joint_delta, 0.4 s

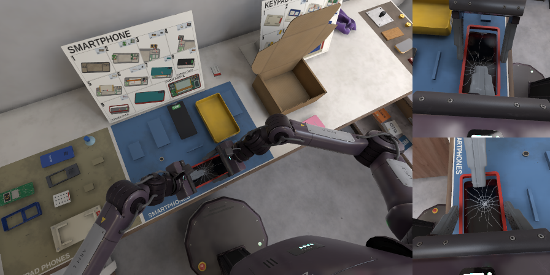R joints 50 38 -73 105 -54 -2 -137, 380 53 41, -10 70 -71, 99 14 0, 80. L joints 20 64 -40 122 -54 1 -137, 374 101 65, 10 -70 -71, -99 -13 0, 0. Torso joints 735. Base. Camera 296 164 764, 27 -17 -95, -30 -95 9

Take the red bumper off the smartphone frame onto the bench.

R502508503506497505502490 L499508507504502504510540 B500500500
